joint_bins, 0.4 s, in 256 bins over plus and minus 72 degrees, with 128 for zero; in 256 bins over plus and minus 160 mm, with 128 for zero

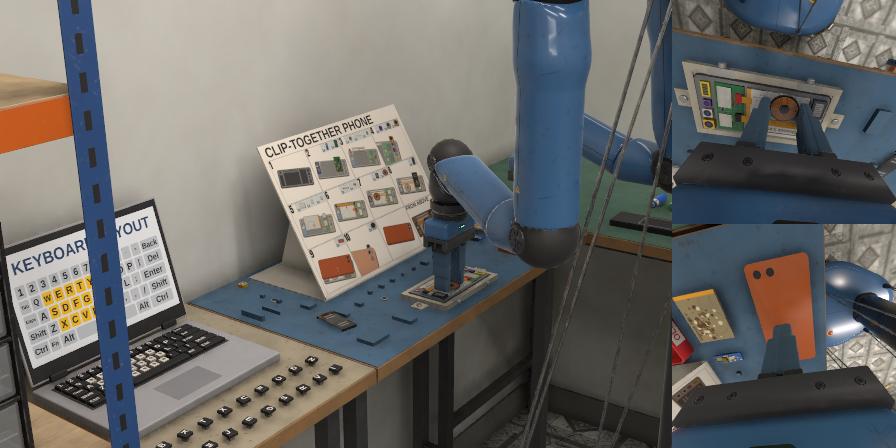R joints 11 -15 122 0 -107 -101, 332 -264 60, 0 0 -100, -100 1 0, 0. L joints -33 -9 111 0 -102 32, 330 56 29, 0 0 -100, 1 100 0, 35. Torso joints 771. Base. Camera -528 1428 706, 60 -73 -33, -78 -62 -3

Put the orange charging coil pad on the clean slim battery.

128 128 128 128 128 128 0 128 128 127 128 129 128 82 128 128 128 128
